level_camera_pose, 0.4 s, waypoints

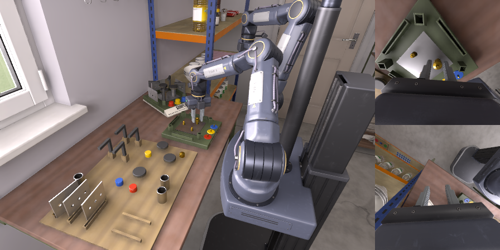R 302 368 1161, 0 100 0, 29 0 -96, 40. L 58 565 931, 0 100 0, 95 0 32, 30. Base. Camera 1482, 1 54 84, 100 -2 0
R575592540500600500529500404040 L514641483500600500595500532030 B500500500

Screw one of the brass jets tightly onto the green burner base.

R575592540500600500530500405040 L514641483500600500586500551020
